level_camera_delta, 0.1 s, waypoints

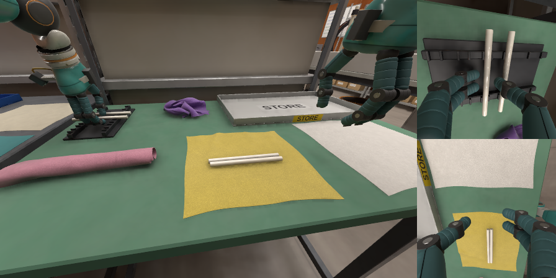R 234 92 258, -2 100 9, 16 9 -98, 50, tips 0 -34 145, 12 33 147, -12 34 147. L -318 169 406, -4 96 29, -14 -30 95, 23, tips 0 21 145, 12 -19 147, -12 -19 147. Base. Head -9 31. Camera 201, 0 52 85, 100 0 0

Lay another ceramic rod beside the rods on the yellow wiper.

R499500501t500500500i500500500m500499500 L500500500500500500489t500495500i500506500m500506500 B500500500 E500498
